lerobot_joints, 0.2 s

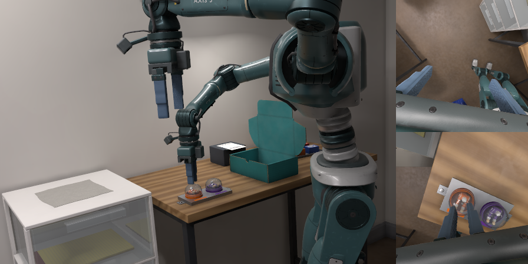R joints 79 23 -106 92 -102 71 -100, 440 -69 71, 0 0 -100, -13 -99 0, 20. L joints 4 111 9 109 114 -95 21, 347 429 385, 0 0 -100, 0 -100 0, 110. Torso joints 488. Base. Camera 105 1278 501, 21 -96 -19, -98 -20 -8
{"right_j1.pos": 79.1, "right_j2.pos": 22.8, "right_j3.pos": -105.8, "right_j4.pos": 92.1, "right_j5.pos": -101.5, "right_j6.pos": 70.7, "right_j7.pos": -99.6, "right_grip.pos": 18, "left_j1.pos": 4.1, "left_j2.pos": 111.5, "left_j3.pos": 8.6, "left_j4.pos": 108.7, "left_j5.pos": 114.5, "left_j6.pos": -94.7, "left_j7.pos": 20.6, "left_grip.pos": 100, "t1.pos": 487.8, "forward.pos": 0.0, "left.pos": 0.0, "turn_left.pos": 0.0}

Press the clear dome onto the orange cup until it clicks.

{"right_j1.pos": 82.0, "right_j2.pos": 23.6, "right_j3.pos": -104.2, "right_j4.pos": 95.4, "right_j5.pos": -99.7, "right_j6.pos": 73.4, "right_j7.pos": -98.1, "right_grip.pos": 50, "left_j1.pos": 4.2, "left_j2.pos": 111.4, "left_j3.pos": 8.5, "left_j4.pos": 108.8, "left_j5.pos": 114.4, "left_j6.pos": -94.7, "left_j7.pos": 20.6, "left_grip.pos": 100, "t1.pos": 488.0, "forward.pos": 0.0, "left.pos": 0.1, "turn_left.pos": 0.0}
